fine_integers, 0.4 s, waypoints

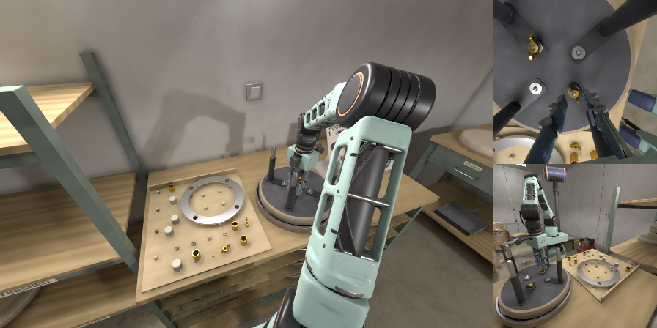R 471 -258 123, -4 4 -100, -93 -37 3, 34. Base. Camera 2 108 679, 75 -25 -61, -31 -95 0
47104,-25790,12323,-25866,17636,934,3399,0,0,0

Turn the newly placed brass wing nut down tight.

47115,-25805,10058,-26470,16617,931,3400,0,5,3
